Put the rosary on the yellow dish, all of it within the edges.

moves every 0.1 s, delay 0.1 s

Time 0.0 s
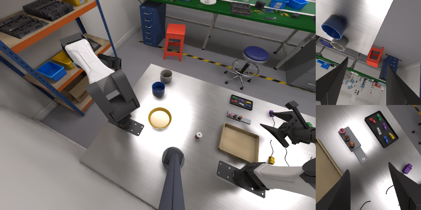C559 R628631306492579561569460560075 L449618359542574553412519543075

hold
L507500504499499501500
L517500510497498502500
L530501517494497504500
L540502523492495506460
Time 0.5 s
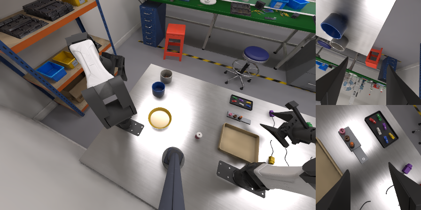C559 R628631306492579561569460560075 L454618361540576551411518542075

L547503526492493506460
L549502527492493506471
L550503528492493507500
L551505529492494507500
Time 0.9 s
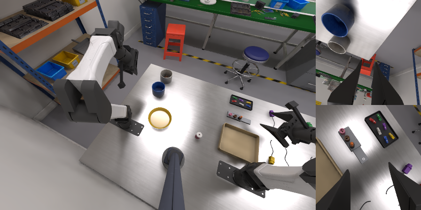C559 R629631306492579561569460560075 L472619371529585544406515532025

L550508527492494507500
L550510526492494506500
L549513526491494506500
L548516526491494507500
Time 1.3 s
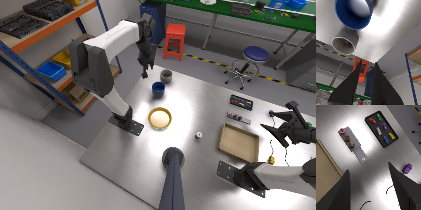C559 R628631306492579561569460560075 L492622382517592536403509522025

L546520525491494507500
L542524522491494507500
L533525517492495506500
L522522510494497504500
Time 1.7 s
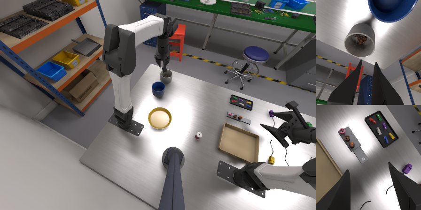C559 R628631306492579561569460560075 L509630392506596527401503513025

L512515505496498503500
hold
hold
hold
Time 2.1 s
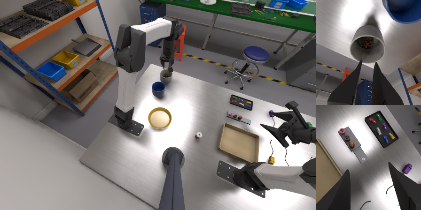C559 R628631306492579561569460560075 L513635394503597523401500511025

L502508501
L503516502499500500500
L502525502
L501530500499500499500
L501531499
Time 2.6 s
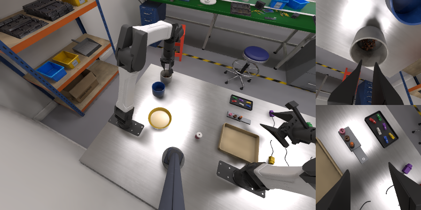C559 R628631306492579561569460560075 L514640395503597522401501511025

L500531499
L500527500
L500524499
L499518500
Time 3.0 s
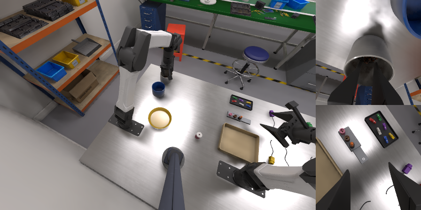C559 R628631306492579561569460560075 L514651395504597522401502511025

L499513499
hold
L499509499499500501497
hold
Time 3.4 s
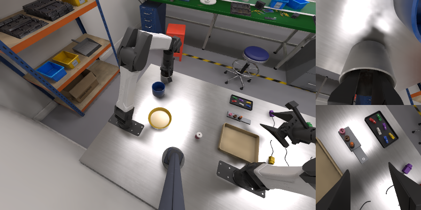C559 R628631306492579561569460560075 L514654395504597523401502511025

L499509499499500500497
hold
L499507499499500501497
L499507499
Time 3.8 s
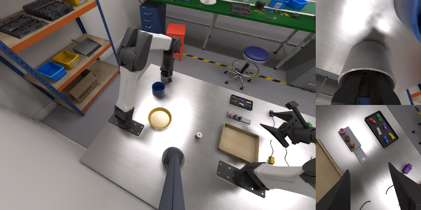C559 R628631306492579561569460560075 L514655395504597523401502511019

L499507499499500500497
hold
L500507498499500501497
hold
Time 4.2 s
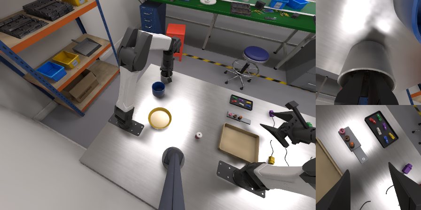C559 R628631306492579561569460560075 L514655395504597523401502511013

L499507499499500501497
hold
L499507499
hold
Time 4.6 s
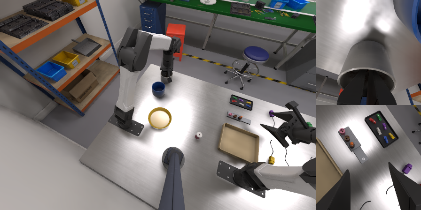C559 R628631306492579561569460560075 L514655395504597523401502511009

hold
hold
hold
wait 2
L499498499
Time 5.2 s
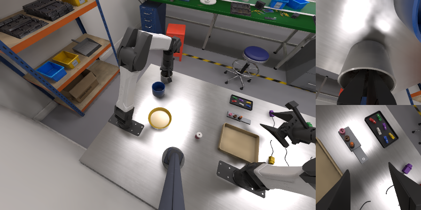C559 R628631306492579561569460560075 L514654395504597523401502511008

L499487499499500500500
L500471498500499498500
L501455499503498495497
L502442502507497491500
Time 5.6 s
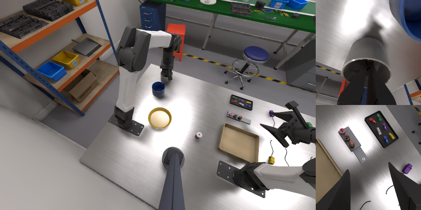C559 R628631306492579561569460560075 L514648394505597522401503510008

L502438503510496487500
L501439501510495485500
L501440500510494485500
L501441500510494485500
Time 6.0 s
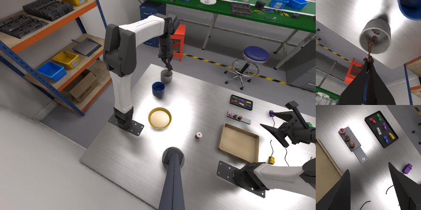C559 R628631306492579561569460560075 L514624395520592534402519506006

L501440500510495485500
L501440500510495485500
L501439499510495485500
L500440499509495486507
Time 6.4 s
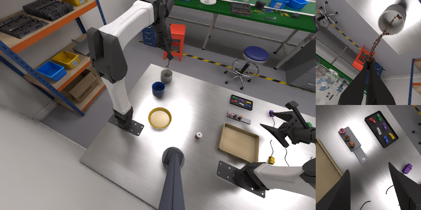C559 R628631306492579561569460560075 L515602395534581548407537503006

L500442499508496488500
L499452499505497492500
L499466498
L499481499
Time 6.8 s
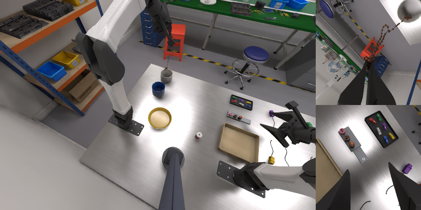C559 R628631306492579561569460560075 L515582395541571557413549502007

hold
hold
L501500500500500499500
hold
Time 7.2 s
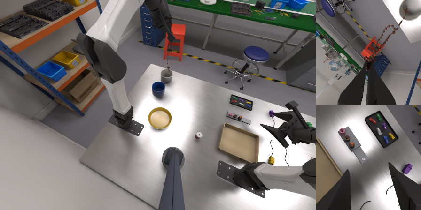C559 R628631306492579561569460560075 L514579395541571557413549502007

hold
hold
hold
hold
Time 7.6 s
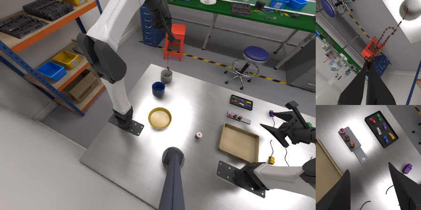C559 R628631306492579561569460560075 L515579395541571557413549502007

hold
hold
hold
hold
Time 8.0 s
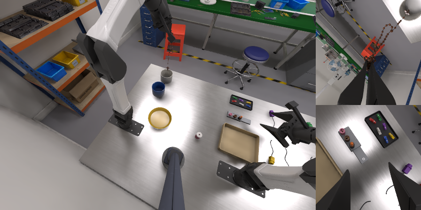C559 R628631306492579561569460560075 L515579395541571557413549502007

hold
hold
hold
hold
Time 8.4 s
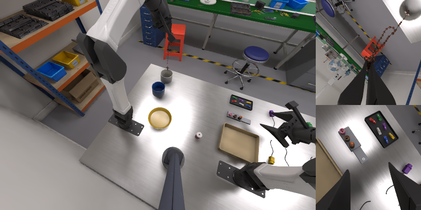C559 R628631306492579561569460560075 L515579395541571557413549502007

hold
hold
hold
hold
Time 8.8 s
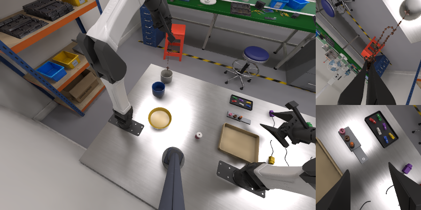C559 R628631306492579561569460560075 L515579395541571557413549502007

hold
hold
hold
hold
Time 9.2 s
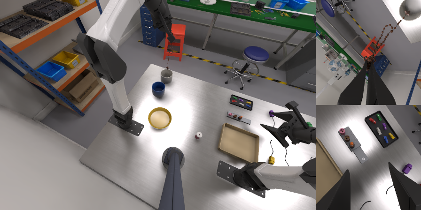C559 R628631306492579561569460560075 L515579395541571557413549502007

hold
hold
hold
hold
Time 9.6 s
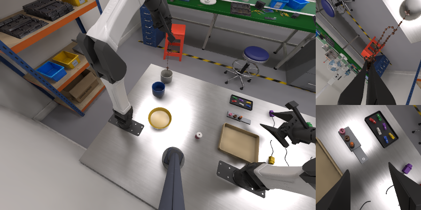C559 R628631306492579561569460560075 L515579395541571557413549502007

hold
hold
hold
hold
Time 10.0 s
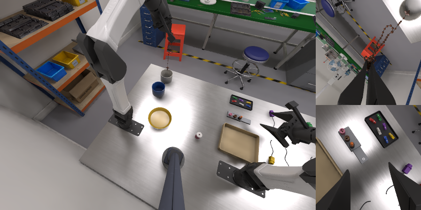C559 R628631306492579561569460560075 L515579395541571557413549502007

hold
hold
hold
hold
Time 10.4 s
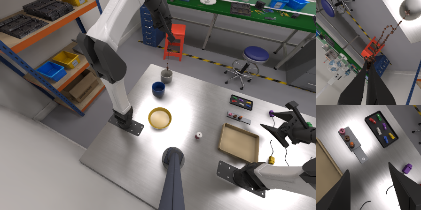C559 R628631306492579561569460560075 L515579395541571557413549502007

hold
hold
hold
hold
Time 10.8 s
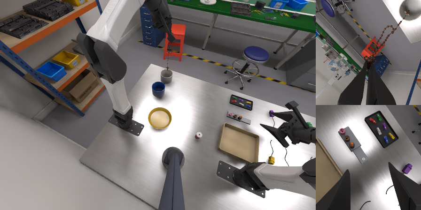C559 R628631306492579561569460560075 L515579395541571557413549502007

hold
hold
hold
hold
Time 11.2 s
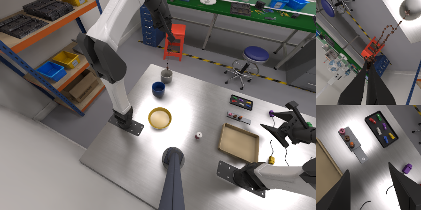C559 R628631306492579561569460560075 L515579395541571557413549502007

hold
hold
hold
hold
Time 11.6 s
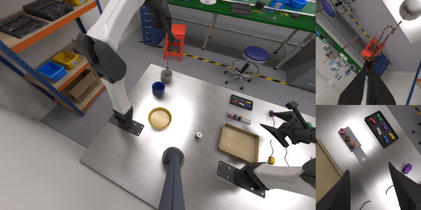C559 R628631306492579561569460560075 L515579395541571557413549502007

hold
hold
hold
hold
hold
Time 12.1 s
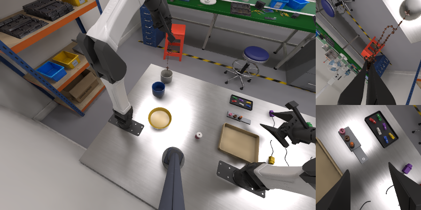C559 R628631306492579561569460560075 L515579395541571557413549502007

hold
hold
hold
hold
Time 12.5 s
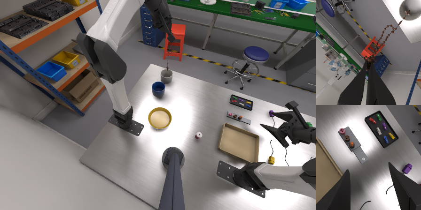C559 R628631306492579561569460560075 L515579395541571557413549502007

hold
hold
hold
L500498498499499499500
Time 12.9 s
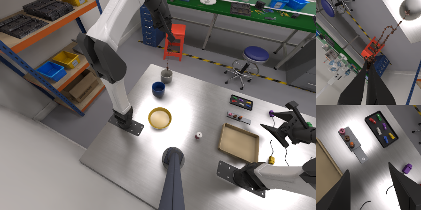C559 R628631306492579561569460560075 L515579395541571557413549502007

L500497495498498498500
L498495491498498497500
L497495486498498496500
L496495478497498496500
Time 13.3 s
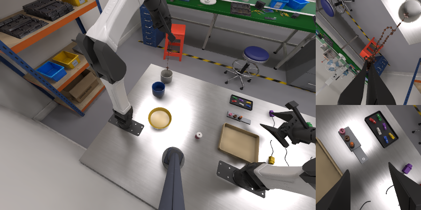C559 R628631306492579561569460560075 L514579393542572556413550500007

L496496472496498496500
L496497466495499496500
L495499461495500496500
L494500456494501496500
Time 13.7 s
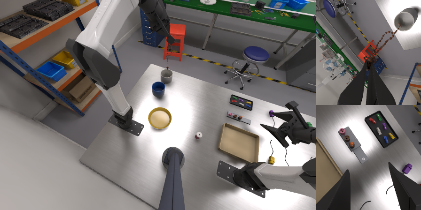C559 R628631306492579561569460560075 L513577383544573553416554495007

L493500452494503496500
L493500449493504496500
L493500447493505496500
L492502448493506497500
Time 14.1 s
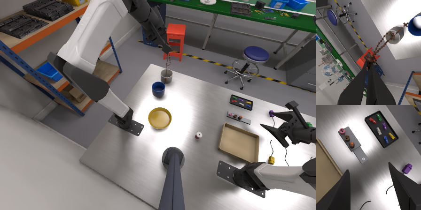C559 R628631306492579561569460560075 L510577365549574546419558494007

L492505449493507497500
L492509452493508497500
L493513456494509498500
L494515462495509498500
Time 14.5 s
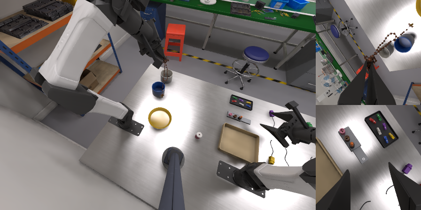C559 R628631306492579561569460560075 L506579345556576534420560496007

L495516468495508498500
L496516474495506499500
L498514480496504499500
L499511486497502498500
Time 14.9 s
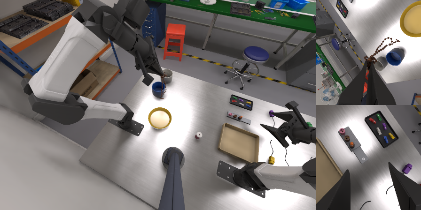C559 R628631306492579561569460560075 L504585332560577522421561500007

L499507491497501498500
L500503495
L501501498
hold
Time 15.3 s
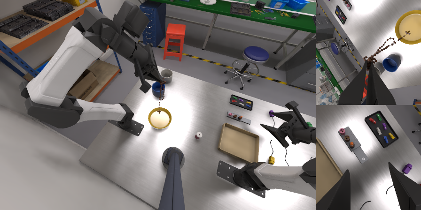C559 R628631306492579561569460560075 L503588328561577518422562500007

hold
hold
hold
hold
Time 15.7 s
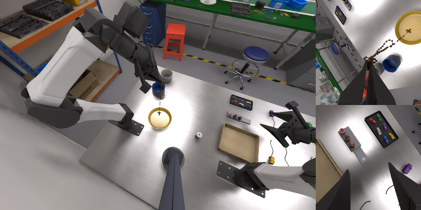C559 R628631306492579561569460560075 L503589328561577518422562499007

hold
hold
hold
hold
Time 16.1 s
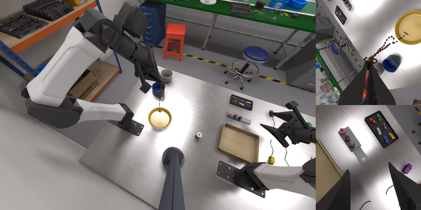C559 R628631306492579561569460560075 L503589328561577518422562499007

hold
hold
hold
hold
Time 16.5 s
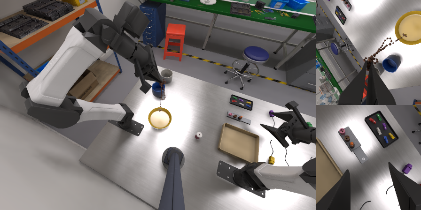C559 R628631306492579561569460560075 L503589328561577518422562499007

hold
hold
hold
hold
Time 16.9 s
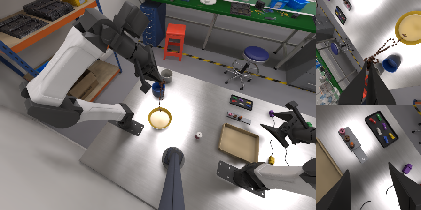C559 R628631306492579561569460560075 L503589328561577518422562499007

hold
hold
hold
hold
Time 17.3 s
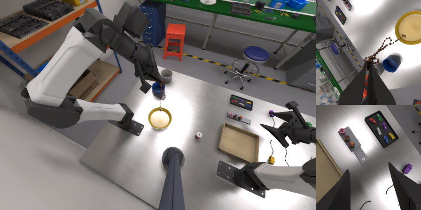C559 R628631306492579561569460560075 L503589328561577518422562499007

hold
hold
hold
hold
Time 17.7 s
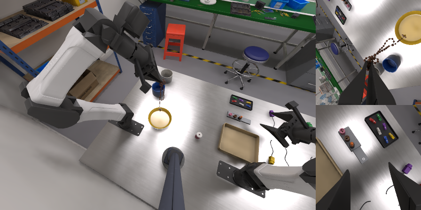C559 R628631306492579561569460560075 L503589328561577518422562499007

hold
hold
hold
hold
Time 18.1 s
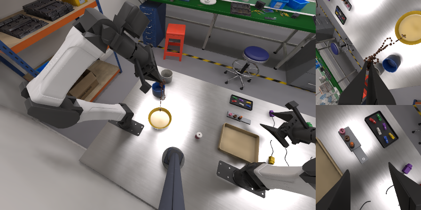C559 R628631306492579561569460560075 L503589328561577518422562499007

hold
hold
hold
hold
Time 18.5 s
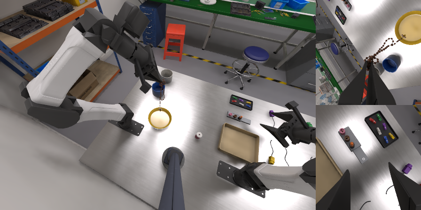C559 R628631306492579561569460560075 L503589328561577518422562499007

hold
hold
hold
hold
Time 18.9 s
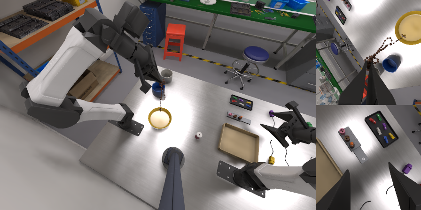C559 R628631306492579561569460560075 L503589328561577518422562499007

hold
hold
hold
hold
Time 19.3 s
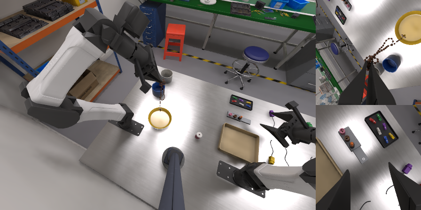C559 R628631306492579561569460560075 L503589328561577518422562499007

hold
hold
hold
hold
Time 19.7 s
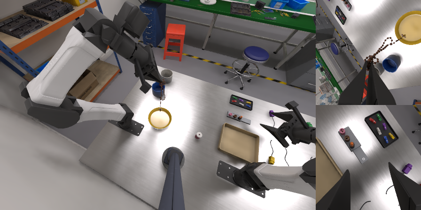C559 R628631306492579561569460560075 L503589328561577518422562499007

hold
hold
hold
hold
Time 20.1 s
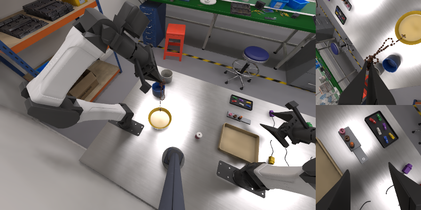C559 R628631306492579561569460560075 L503589328561577518422562499007

hold
hold
hold
hold
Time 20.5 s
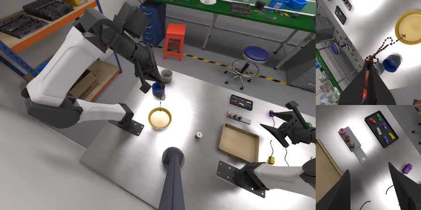C559 R628631306492579561569460560075 L503589328561577518422562499007

hold
hold
hold
hold
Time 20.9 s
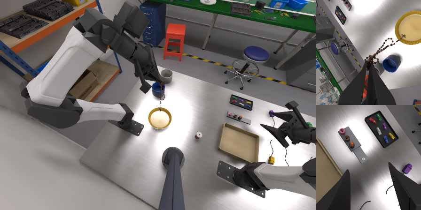C559 R628631306492579561569460560075 L503589328561577518422562499007

hold
hold
hold
L501506497500501499500
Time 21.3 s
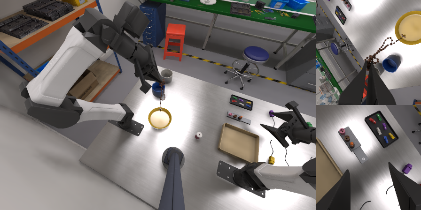C559 R628631306492579561569460560075 L503589328561577518422562499007

L501513495500502499500
L501521493500503500500
L501525493
L501528493500502499500
